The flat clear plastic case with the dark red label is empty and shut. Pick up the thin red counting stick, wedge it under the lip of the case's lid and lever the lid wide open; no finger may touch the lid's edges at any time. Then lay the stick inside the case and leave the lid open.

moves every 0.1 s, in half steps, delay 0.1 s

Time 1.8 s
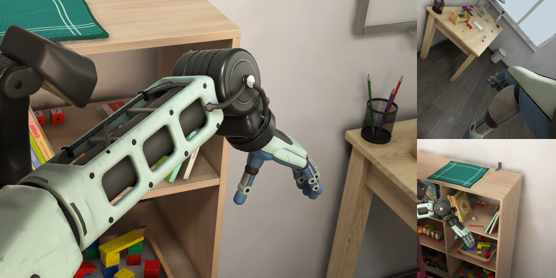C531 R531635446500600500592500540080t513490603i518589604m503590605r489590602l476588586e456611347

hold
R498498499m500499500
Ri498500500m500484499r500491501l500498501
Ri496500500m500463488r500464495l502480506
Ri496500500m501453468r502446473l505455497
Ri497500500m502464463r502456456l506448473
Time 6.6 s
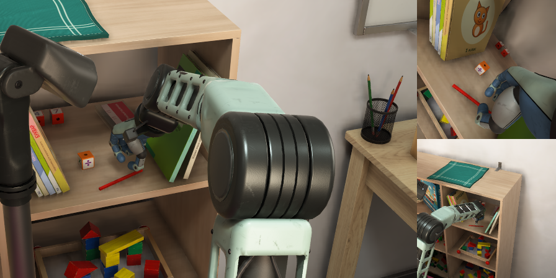C531 R475674515500600500432500573007t514525590i515554592m505537562r491534555l482533550e523597402

R498500499
R494514501
R490528503500498500500
R489534504
R489532504500498500500
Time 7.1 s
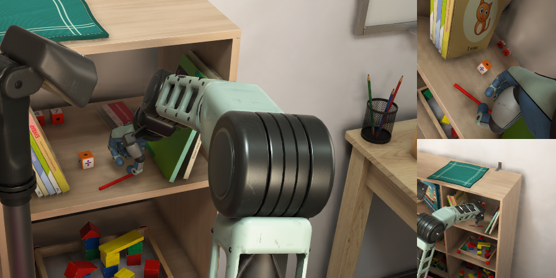C531 R474677516500600500431500572007t514525590i515554592m505537562r491534555l482533550e523598404

R492520501
R497506500
hold
hold
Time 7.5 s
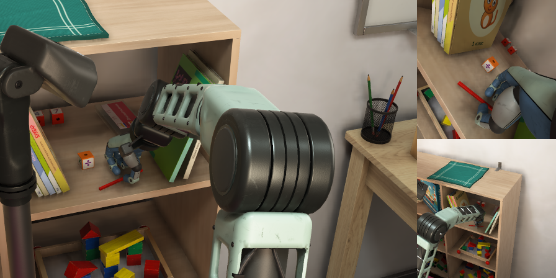C531 R472682517500600500430500572007t514525590i515554592m505537562r491534555l482533550e524599407

R500506497
R500512497
R498512499
R498506499
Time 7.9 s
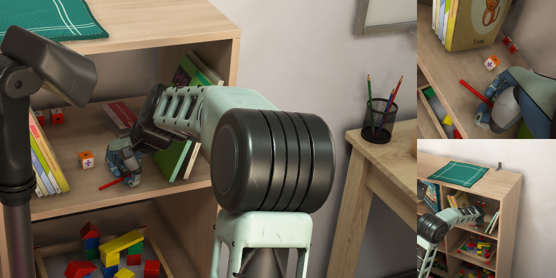C531 R472684517500600500431500572007t514525590i515553591m505537562r491534555l482533550e524599408

hold
Rt500504501i500497501
Ri500496501
hold
Rt500503500i500496501
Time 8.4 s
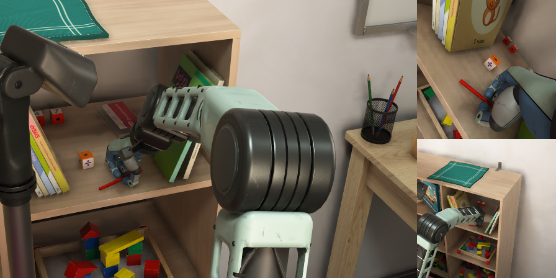C531 R472684517500600500431500572002t514528590i515551591m505537562r491534555l482533550e524599408

Ri500496501
Ri500496501
Rt500503500i500496500
Rt500503500i500496500
Rt501499500i500500501
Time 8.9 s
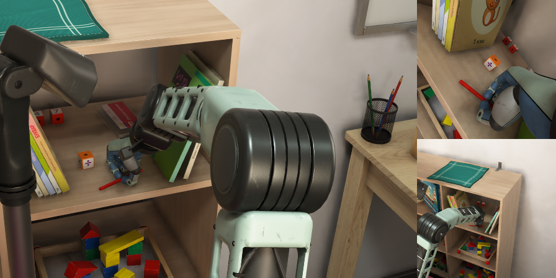C531 R472684517499600500431500572000t514531590i516546591m505536562r491534555l482533550e524599408

Rt501501499i500498499m500500499r500500499l500500499
Rt501504498i501496498m500500497r500500497l500500498
Rl501500498
Rm500500497l501500498
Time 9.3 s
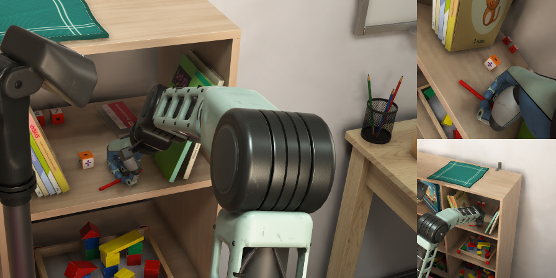C531 R472684517500600500431500572000t515531590i516545591m505537560r492534554l482533549e524599408

Rm500500497r500500498l501501498
Rr500500498
Rm500500497r500500498l500500498
hold
Rm500500498r500500498l500500498
Rm500500498r500500498
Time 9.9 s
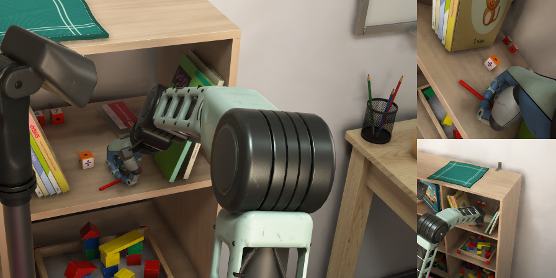C531 R472684517499600500431500572000t515531590i516545591m505537555r492534550l482534545e524599408

hold
hold
Rm500501499r500501499l500501499
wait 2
R500498497
R500492497r500501499l500500499
R498486499
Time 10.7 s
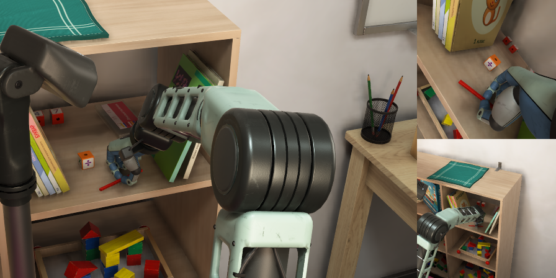C531 R472683516500600500430500572000t515532590i516545591m505538553r492534548l482535543e524599408

R498482499
hold
R498494499
hold
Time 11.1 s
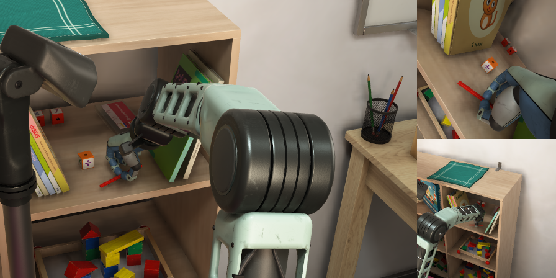C531 R472681517500600500430500572000t515532590i516545591m505538553r492535547l482535543e524599407

hold
R499498494500486500500
R499498492500472500500
R498498489500466500500
R497498488500466500500
